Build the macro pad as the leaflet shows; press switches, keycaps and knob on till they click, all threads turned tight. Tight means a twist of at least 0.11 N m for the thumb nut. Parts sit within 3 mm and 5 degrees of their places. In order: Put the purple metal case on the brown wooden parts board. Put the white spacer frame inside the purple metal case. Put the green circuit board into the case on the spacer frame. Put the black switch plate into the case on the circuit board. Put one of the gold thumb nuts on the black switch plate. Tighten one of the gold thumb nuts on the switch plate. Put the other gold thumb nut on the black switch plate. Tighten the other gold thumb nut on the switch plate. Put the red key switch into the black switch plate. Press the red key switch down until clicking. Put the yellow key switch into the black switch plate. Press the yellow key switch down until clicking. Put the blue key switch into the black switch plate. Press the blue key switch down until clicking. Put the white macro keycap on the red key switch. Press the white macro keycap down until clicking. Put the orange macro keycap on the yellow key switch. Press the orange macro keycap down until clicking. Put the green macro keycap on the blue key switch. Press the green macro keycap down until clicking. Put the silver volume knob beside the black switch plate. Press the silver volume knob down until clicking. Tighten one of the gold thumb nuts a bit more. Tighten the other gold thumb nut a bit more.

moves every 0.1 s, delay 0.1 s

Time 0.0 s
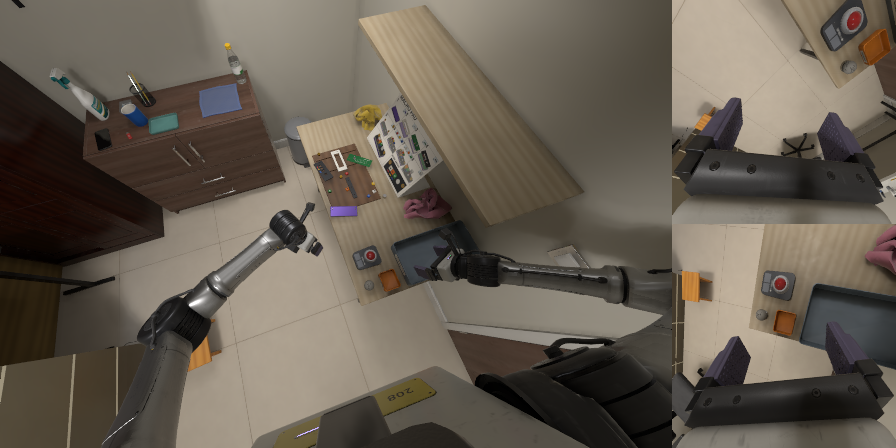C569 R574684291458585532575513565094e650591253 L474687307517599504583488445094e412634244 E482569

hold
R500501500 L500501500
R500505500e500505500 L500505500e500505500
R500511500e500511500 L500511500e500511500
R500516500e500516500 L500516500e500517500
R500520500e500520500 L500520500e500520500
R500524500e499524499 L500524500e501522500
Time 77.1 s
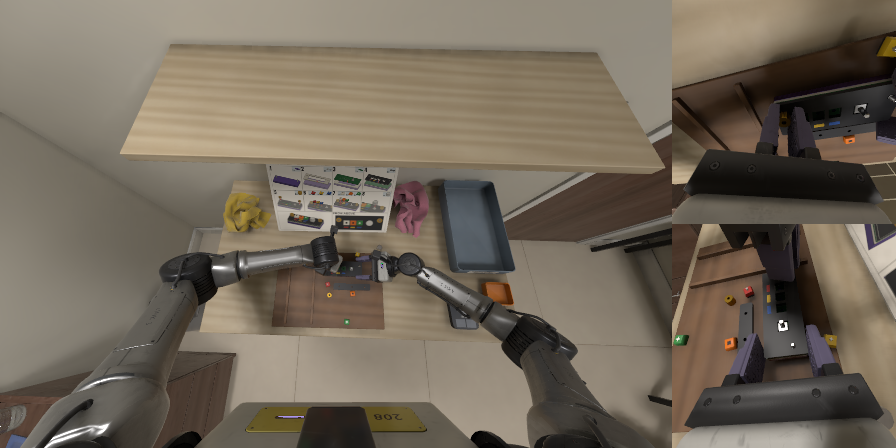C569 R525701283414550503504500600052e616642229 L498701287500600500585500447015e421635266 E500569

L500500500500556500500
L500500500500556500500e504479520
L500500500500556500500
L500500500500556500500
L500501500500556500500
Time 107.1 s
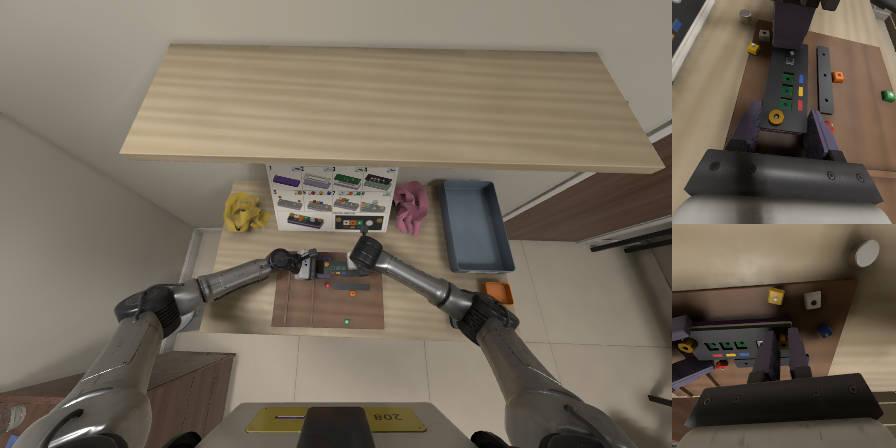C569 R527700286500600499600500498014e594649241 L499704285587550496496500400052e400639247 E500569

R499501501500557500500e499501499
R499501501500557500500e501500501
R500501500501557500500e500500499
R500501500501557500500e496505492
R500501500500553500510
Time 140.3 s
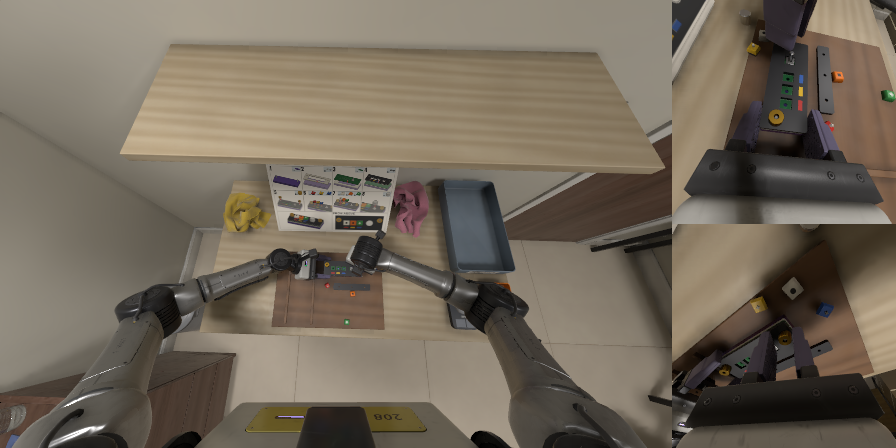C569 R526699286500600500593500463023e599643250 L499704285587550496496500400052e401639247 E500569

R500500499500447500500
R500500500500447500500
R500500500499447500500
R500499500499447500500
R501499500500447500500e501481520
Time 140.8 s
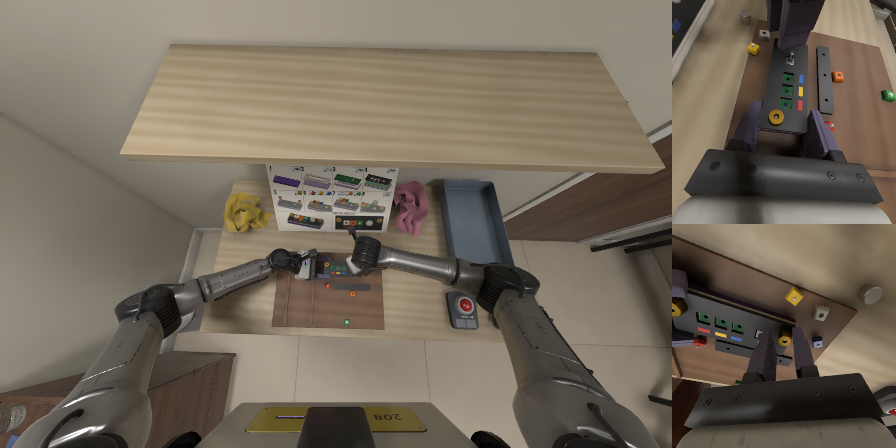C569 R526699286500600500582500557023e601634260 L499704285587550496496500400052e401639247 E500569

R500500499500447500500
R500500500500448500500
R500500500500447500500
R500500500500447500500
R500500500499447500500
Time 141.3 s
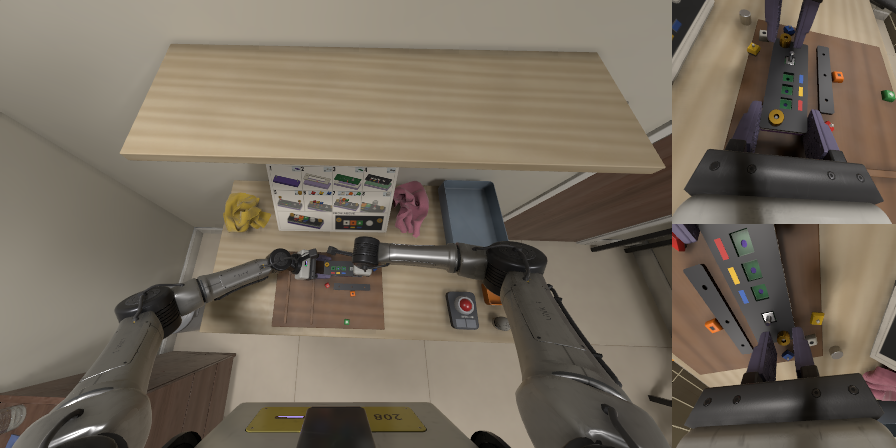C569 R527699286500600500499500600023e601624270 L499704285587550496496500400052e401639247 E500569

R500500500499447500500
R500500500500448500500
R500500499500448500500e493480517
R500499499500447500500
R500499500500447500500
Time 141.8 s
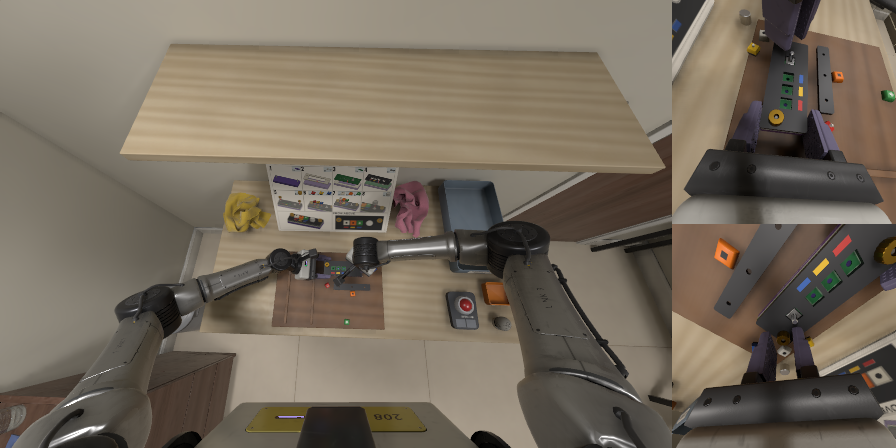C569 R526699286500600500416500555023e598615278 L499704285587550496496500400052e400639247 E500569

R500503499499459500500
R500507500499480500500
R500507500500495500500
R500504499
hold
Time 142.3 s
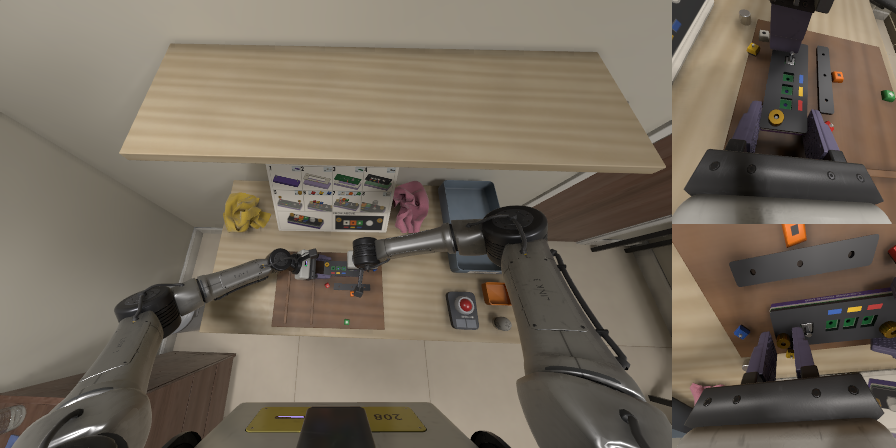C569 R526701286500600500400500500023e595610282 L499704285587550496496500400052e400639247 E500569

hold
R500500500500500500477
hold
hold
hold
hold
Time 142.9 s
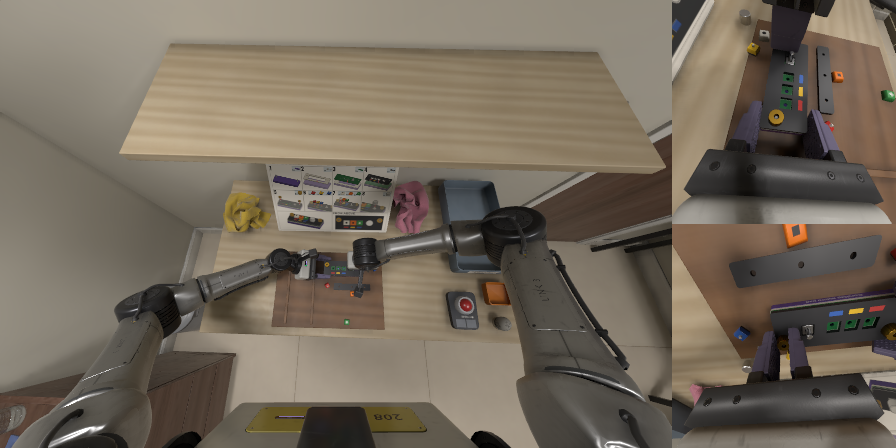C569 R527701286500600500400500500015e595610282 L499704285587550496496500400052e400639247 E500569

hold
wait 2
R500500500500522500500
R500500500500544500500
R500500500500554500500
R499500500500554500500
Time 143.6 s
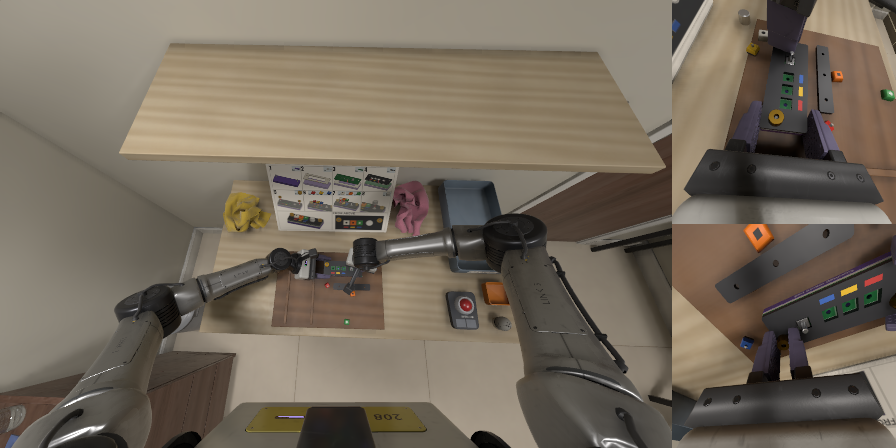C569 R527701286500600500408500539015e597613280 L499704285586550495495500400052e400638248 E500569

R499500500500554500500
R499500500500553500500
R500500501501553500500
R499500501501554500500
R499500501500554500500e503515485
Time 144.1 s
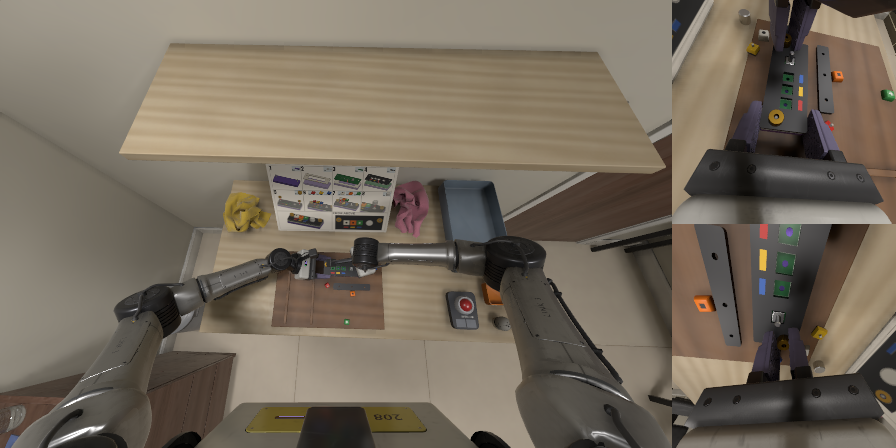C569 R527701286500600500481500598015e600623271 L499704285586550496495500400052e400638248 E500569

R500500501500550500500
R501500500500532500500
hold
hold
hold
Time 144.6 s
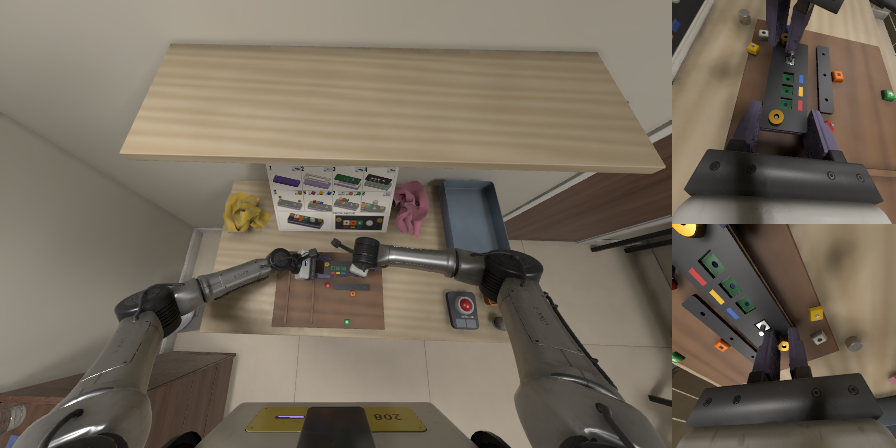C569 R526701286500600499538501593014e601629265 L499704285586550496495500400052e401638248 E500569

R500500501500523500500
R500500500500544500500
R500500500500553500500
R500500500500554500500
R500501500500554499500
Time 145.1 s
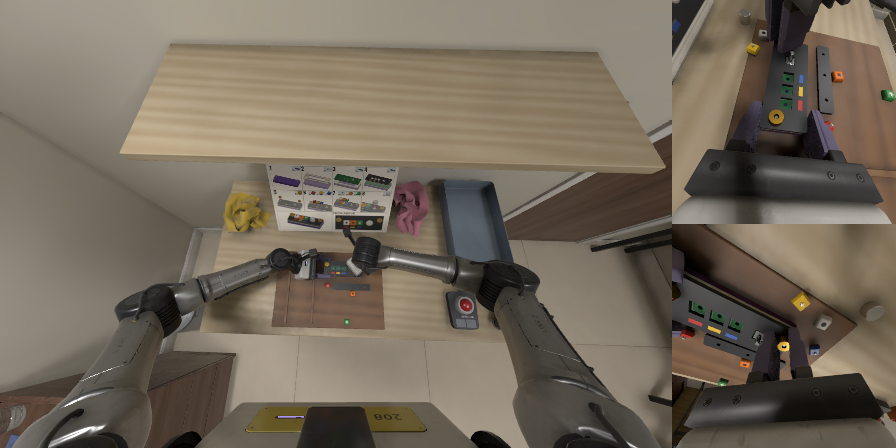C569 R526701286500600499584501555015e601634260 L499704285586550496495500400052e401638248 E500569

R500501499500553500500
R500501499500554500500
R499501499500554500500
R499501499500553500500
R498501499500549500500
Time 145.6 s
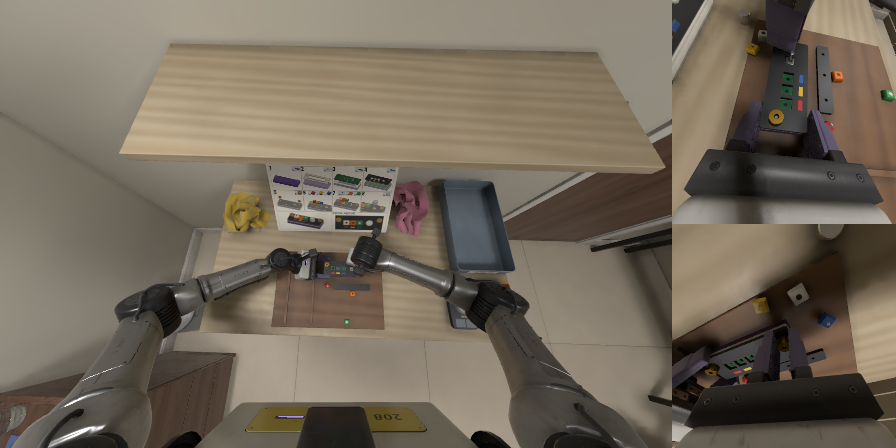C569 R527701286500600500592500460014e599643249 L499704285587550496495500400052e401639248 E500569

R498500499500532500500
R498500500
hold
hold
R498500500500501501510 L500500500500499500510
R498500500500500501508
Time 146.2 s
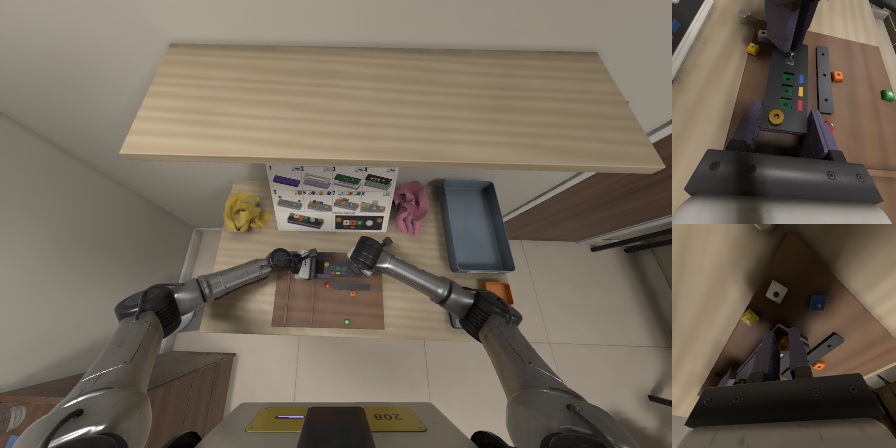C569 R527701286500600500571500429015e596647244 L499704285587550496495500400052e400639248 E500569

hold
hold
hold
hold
R500498500 L500496500
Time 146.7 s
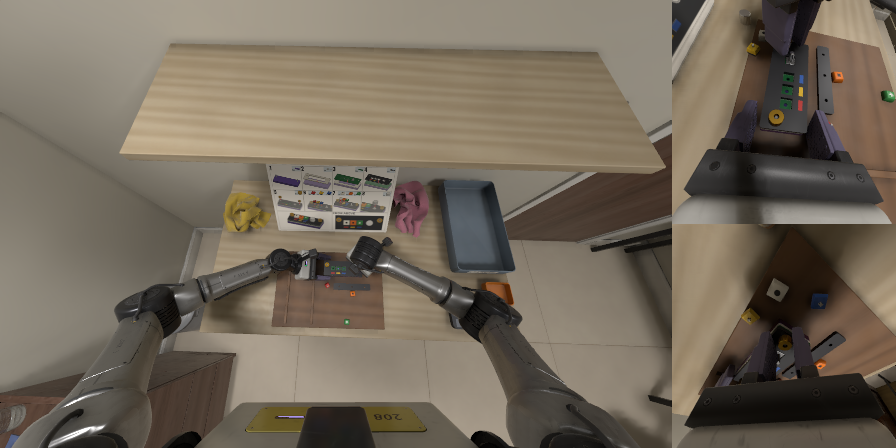C569 R526701286499600500571500429023e596647244 L499704284587550496496500400062e400639247 E500569

R500493500 L500490500
R500489501 L500483500
R500488501 L500476499500499501500
R500490500 L500478497499498504500
R500493500501498500500 L501487495499496505500
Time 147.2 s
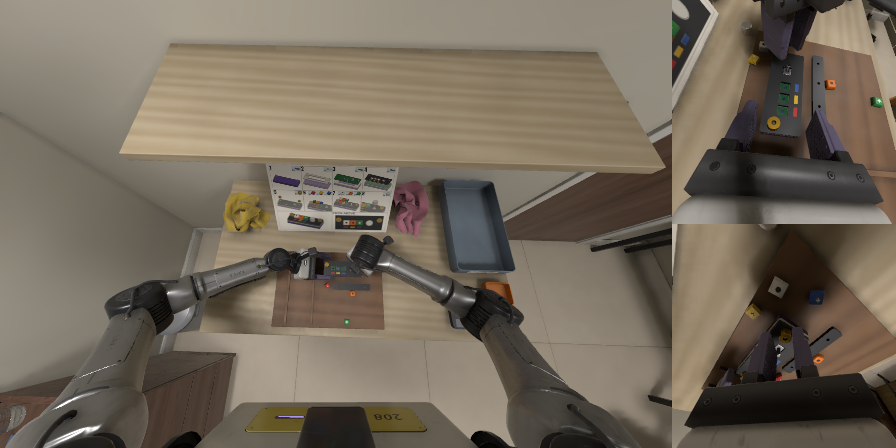C569 R527697286499600500571500429023e597646244 L499697284586550497497500400062e397634250 E500569

R501495500501497501500 L502495494499495506500
R501496499501496501500 L503497492499495506500e500479524
R501496500501494502500 L503497491499495506492
R502497500502489503500e510493504 L503500489499494506500e498507490
R504499499502486504500 L503503488498493508500e498521474
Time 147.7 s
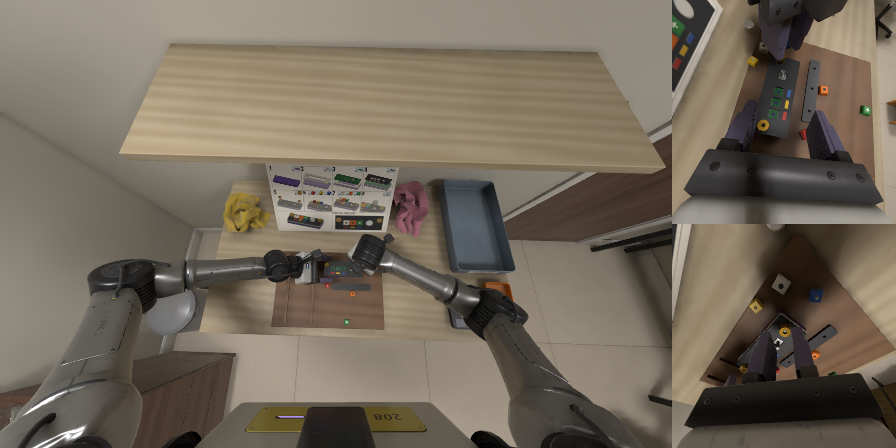C569 R527694286497600502575503434023e599645245 L500693281580559503505499400062e395624260 E500569

R505499498503482505500 L503505488498491510500
R505498499505475507500 L502507488499489512492
R506497499507469509500 L502508487499488513500
R507497499507466509500 L503507488499490510492
R507497499508466509500 L502504493500494507500
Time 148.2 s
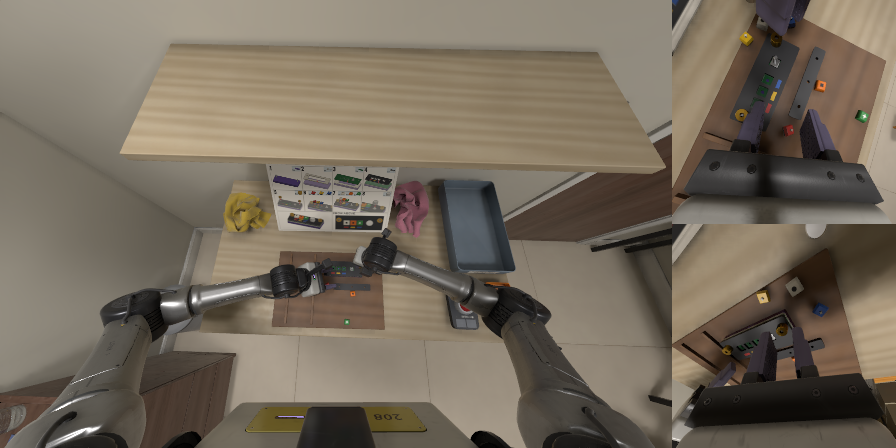C569 R529693286485599506594516470023e609640245 L501695274566574514522498403046e396638244 E500569

R506497500509467509500 L500501498
R506497499511467508500 L500500499500499501500
R507497499512467508500
R507497498513467508500
R507496499515468508500e519481501
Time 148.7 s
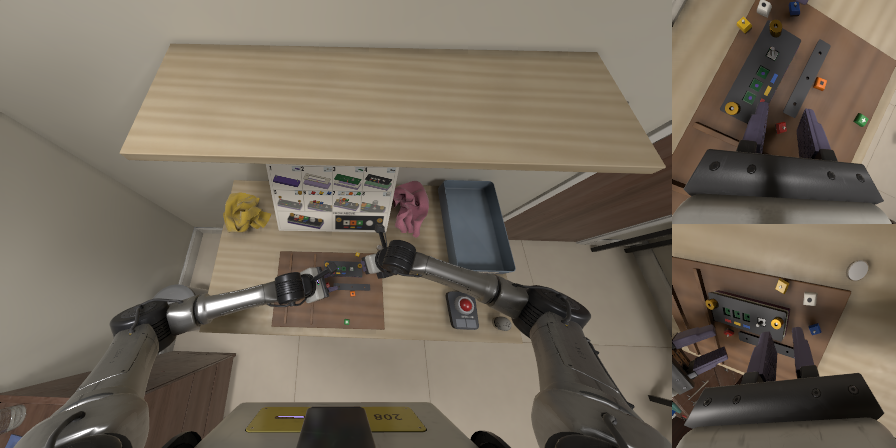C569 R533692285466594508589530534023e620631245 L502697272560578518528500404038e398641240 E500569

R507496499516469509500
R507497498516469509500
R507497498516469508500
R507496498517470508500
R507496498517472508500
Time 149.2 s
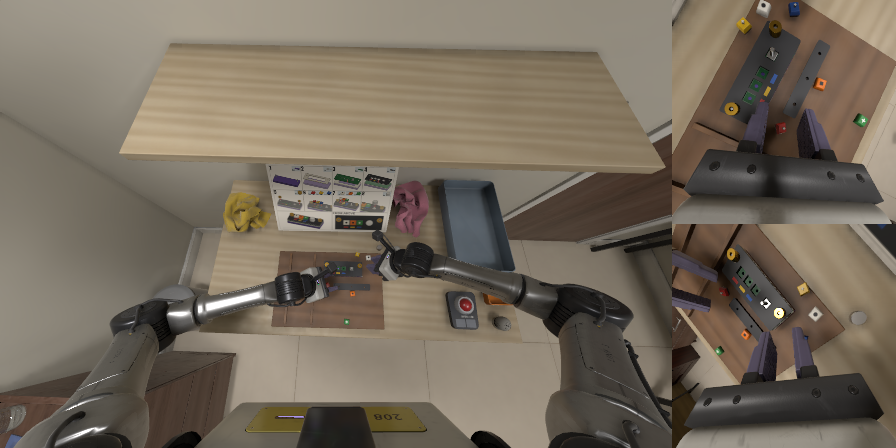C569 R536690284447584508549523584023e629622245 L502696272560578518528500404038e398641240 E500569

R506497498515475507500
R505498499513479506500
R503498499509485505500
R502499499506490503500
hold
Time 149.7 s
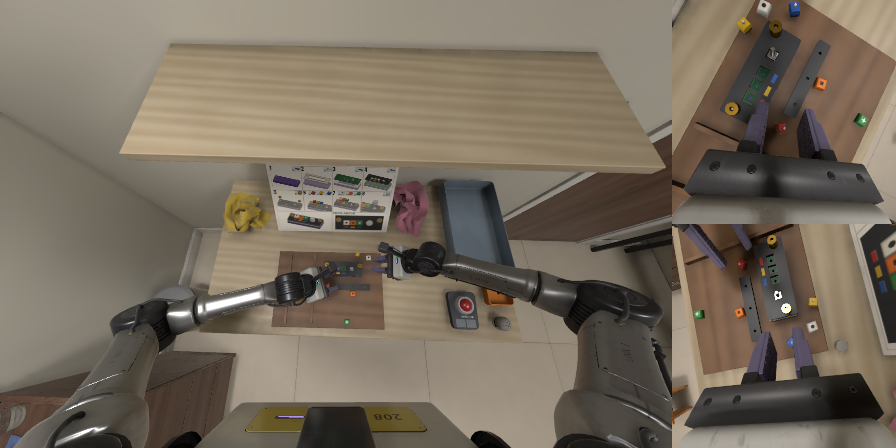C569 R539688283434575504509503600023e633616246 L502696272560578518528500404038e398641240 E500569

hold
hold
L500500500500505501500
L500500499501510503500
L500500498502516505500
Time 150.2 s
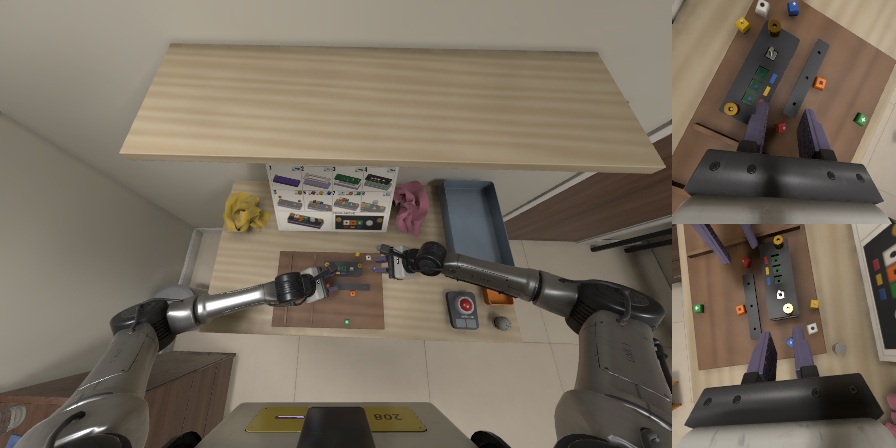C569 R540688283433575503505500600023e633615246 L502697271560578516526500403038e398640242 E500569

L500500496502522506500
L500500495502527508500
L499501496503531509500e512476542
L498501495503533510500
L498500495503534510500
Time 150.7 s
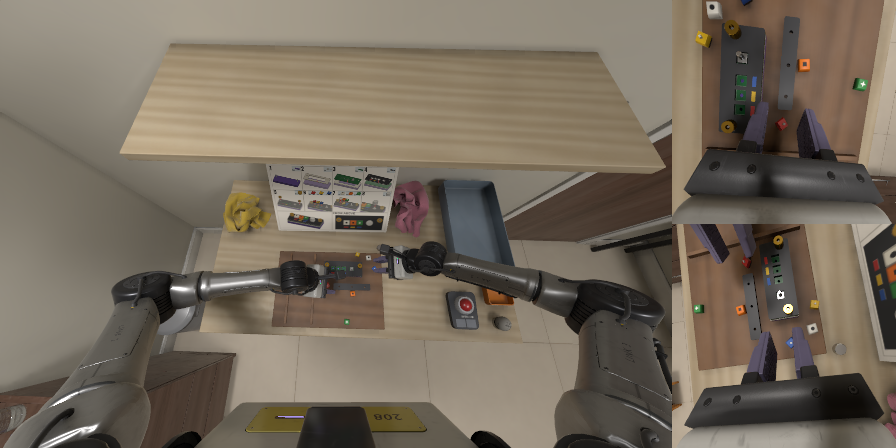C569 R540688283433575503505500600023e633615246 L502697270553585495483505402038e401631258 E500569

L498501495502534510500
L498501496502533510500
L498500497502530509500
L498500497502526507500
L498500498502519505500
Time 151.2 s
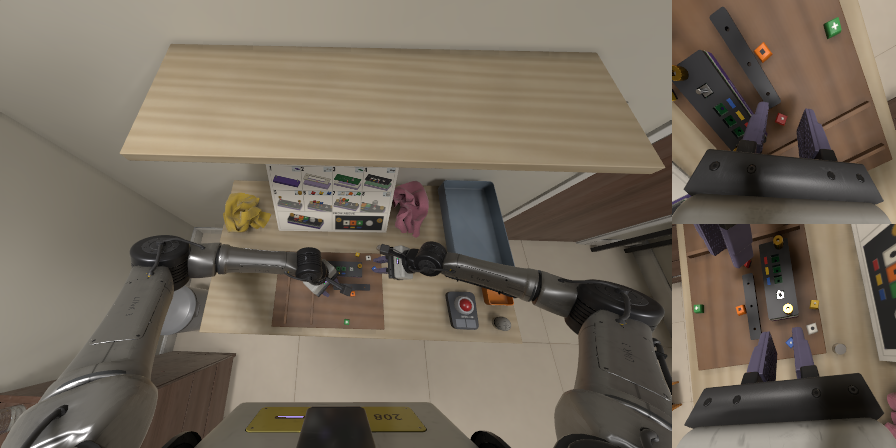C569 R540688283433575503505500600023e633615246 L500697267527593475429502429038e413622274 E500569

L499500499501512504500
L500500499500506502500
L500500500
hold
hold
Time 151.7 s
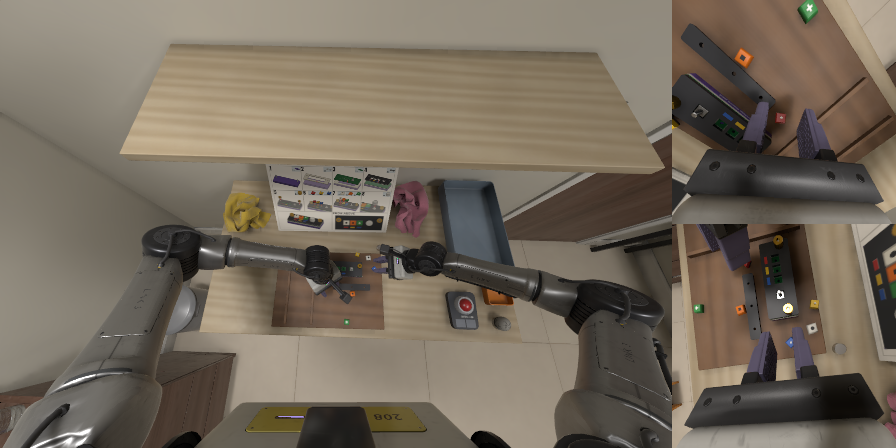C569 R540688283433575503505500600023e633615246 L500697267516595472416498446038e418620278 E500569

L500506500500500500494
L500512500500499499500
L500515499
L500514500
L501511500500500500494
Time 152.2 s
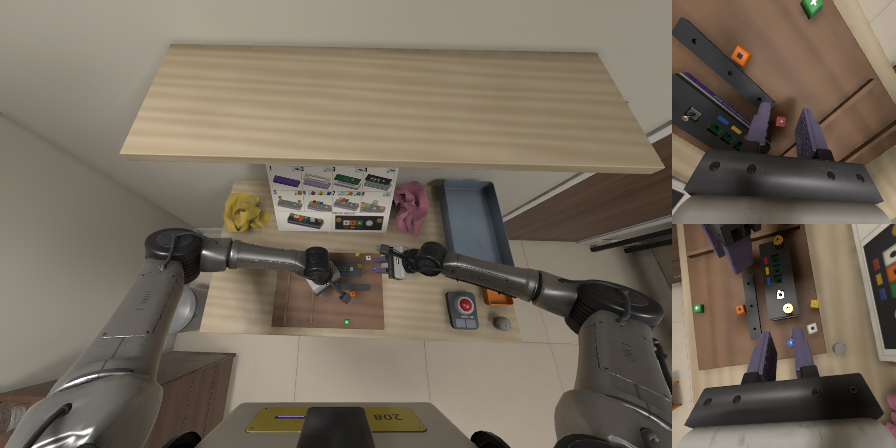C569 R540688283433575503505500600023e633615246 L500701267517595472417499445032e418622277 E500569

L501508500
L500505500500500500494
hold
L500500500500500500494
hold
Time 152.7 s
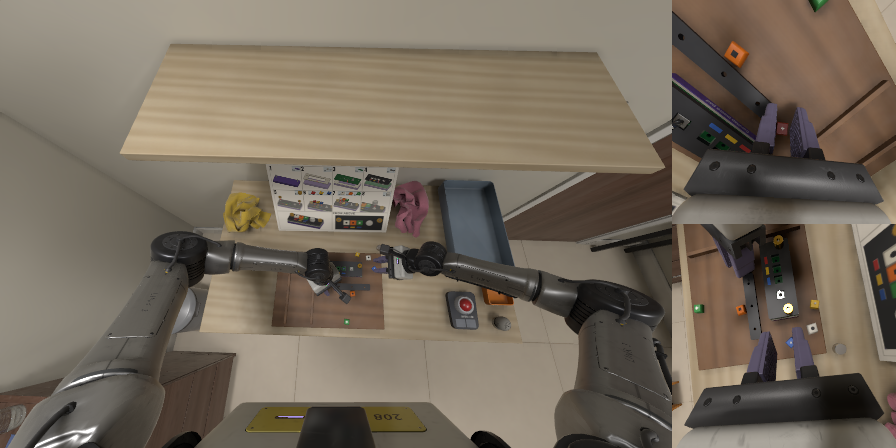C569 R540688283433575503505500600023e633615246 L500705267517595472417499445020e420624276 E500569

L500500500500500500494
hold
hold
L500498500
L500492500
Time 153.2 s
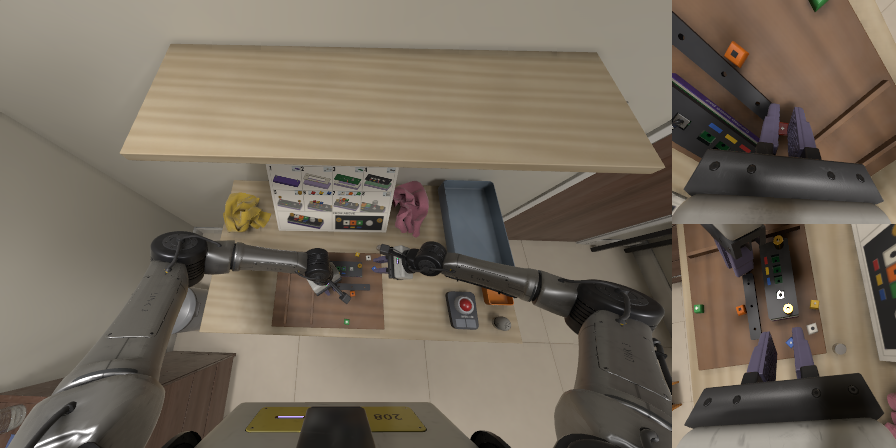C569 R540688283433575503505500600023e633615246 L500705267517595472417499445015e420624276 E500569

L500484501
L500476502499498499500
L501472503498495497500
L502478506497490494500
L503487509496486492500
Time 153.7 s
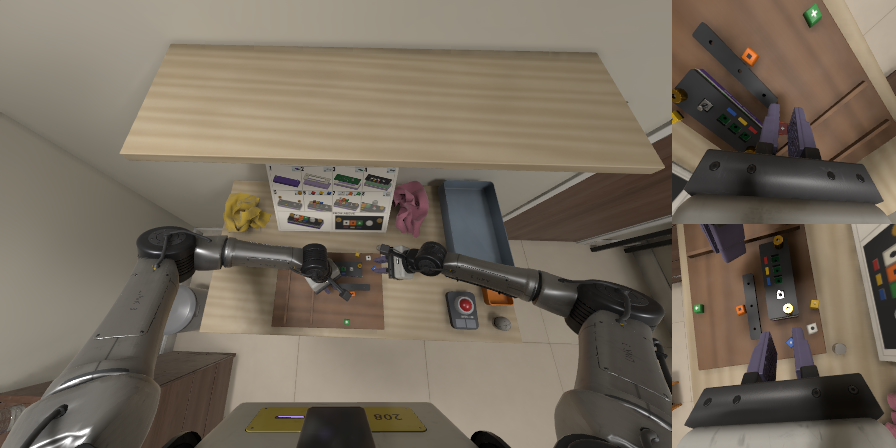C569 R540688283433575503505500600023e633615246 L500695268521594472420500441015e416620277 E500569

L504494510495484491500
L505498511495483491500
L505501513494480489500e486507487
L505502515494476487500
L506502518493473486500
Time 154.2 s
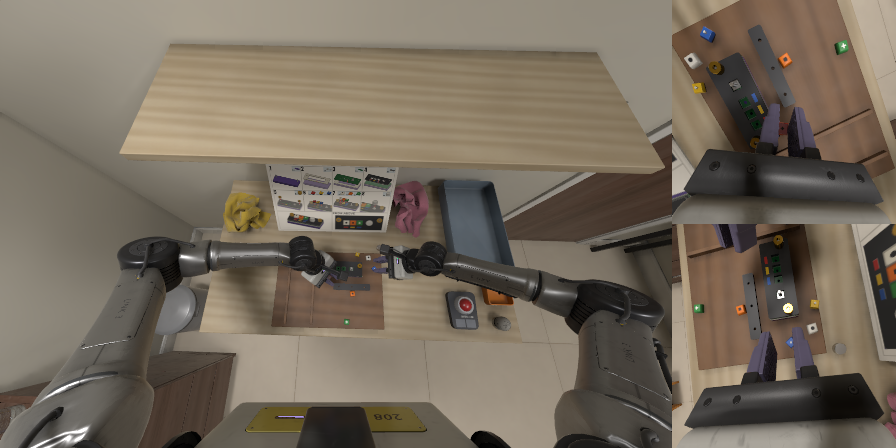C569 R540688283433575503505500600023e633615246 L503692274547584474444505417015e408622272 E500569

L506502519492472485500
L506501518493474486500
L504501516494478488500
L503501512496483491500
L502501508497488494500
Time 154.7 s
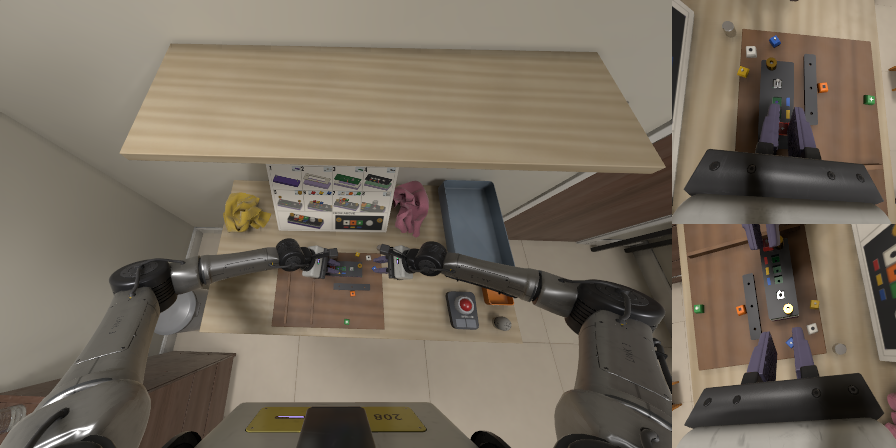C569 R540688283433575503505500600023e633615246 L506693283573567492488501401015e402629261 E500569

L501500504
L500500501500499499500
L500500500
hold
L501500500500500500490
L500503500
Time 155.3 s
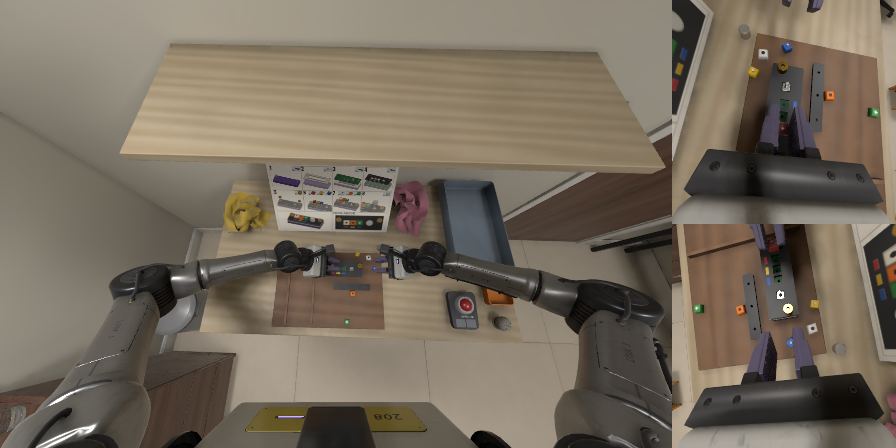C569 R540688283433575503505500600023e633615246 L506693285577564497495500400015e401631259 E500569

L500507499
L500510498499500499500
L500509498
L500507499
L500506501
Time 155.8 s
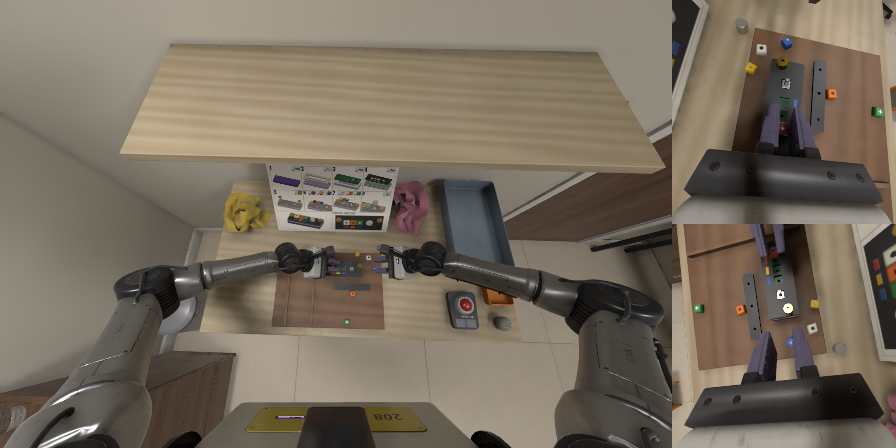C569 R540688283433575503505500600023e633615246 L506697284577563496495499400014e402632258 E500569

L500507500
L500508500
L500510500
L500511500
L500511500
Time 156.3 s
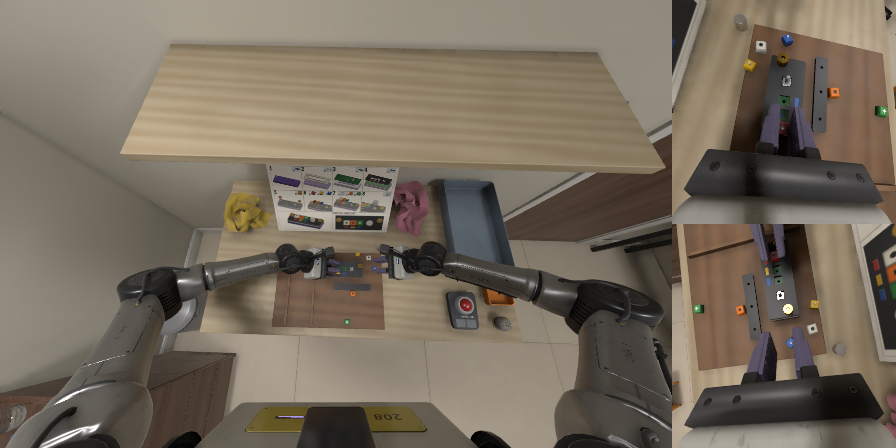C569 R539688283433575503505500600023e633615246 L506698284578563496495499400014e403633257 E500569

L500510500
L500506500
L500501500500499502510
L500500500500499501507
hold
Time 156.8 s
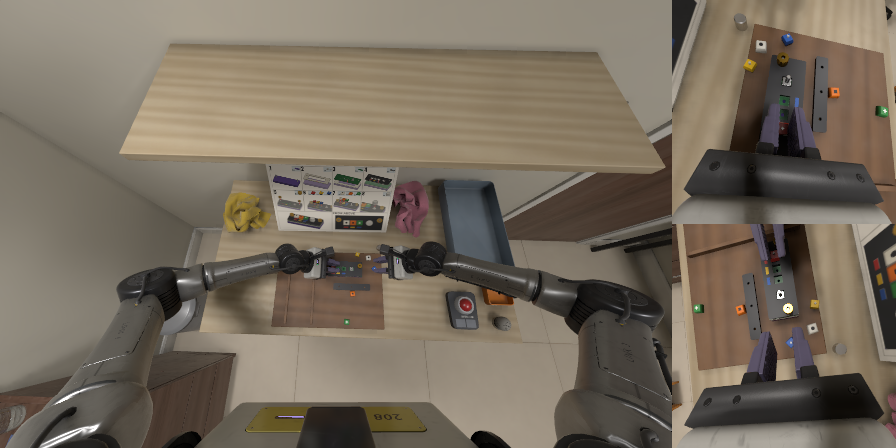C569 R540688283433575503505500600023e633615246 L506698284577564496496499400014e403633257 E500569

hold
hold
hold
L500500500
L500497500
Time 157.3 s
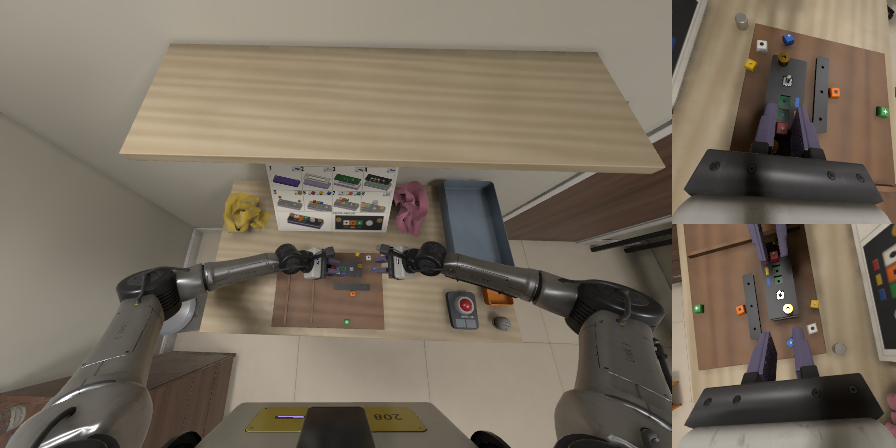C569 R540688283433575503505500600023e633615246 L506698284577564497496499400021e403633257 E500569

L500493500
L500491500
L500492500
L500495500
hold
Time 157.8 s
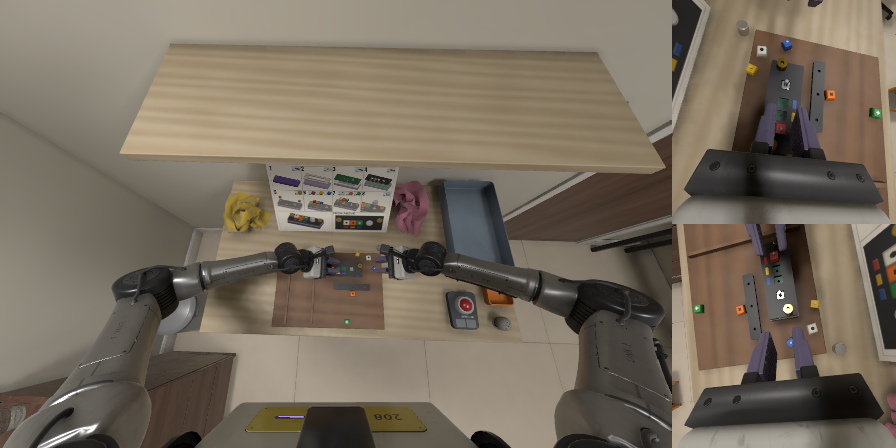C569 R540688283433575503505500600023e633615246 L506695284577564497496499400021e401632258 E500569

hold
L500500500500500500487
hold
hold
hold
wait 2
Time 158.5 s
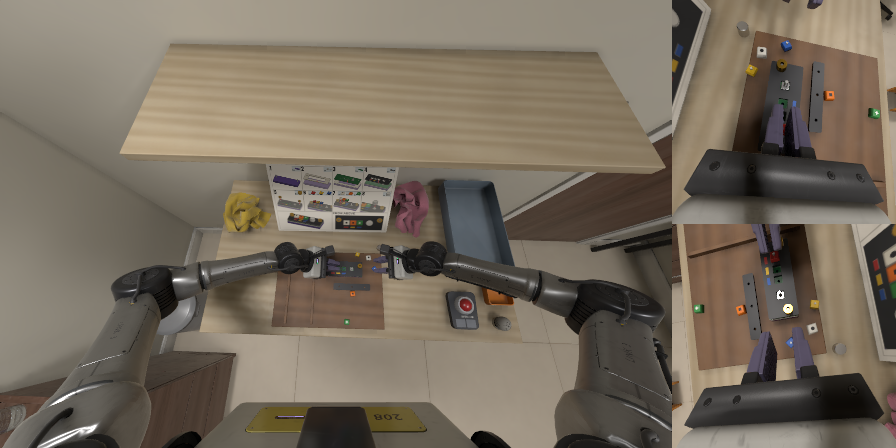C569 R540688283433575503505500600023e633615246 L506695284577564497496499400007e401632258 E500569

L500501500
L500503500
L500506500
L500507500
L500507500e503500502
L500510500
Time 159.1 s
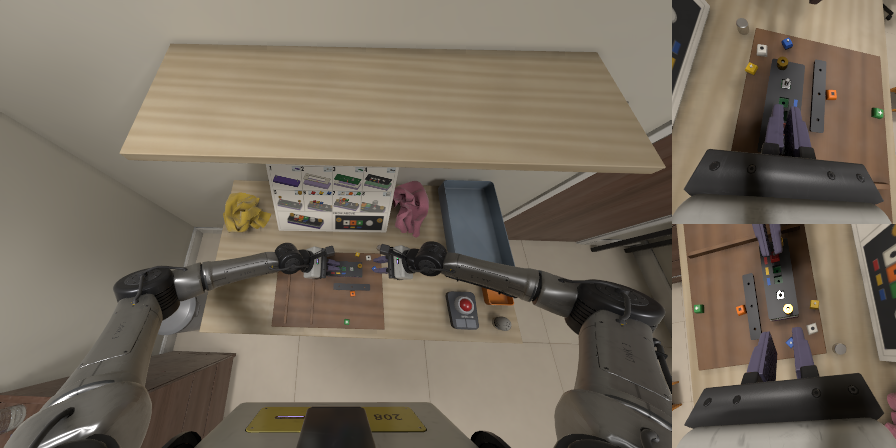C569 R540688283433575503505500600023e633615246 L506696284577563497496499400007e402632258 E500569

L499512499
L500513498
L500515498
L500516498
hold
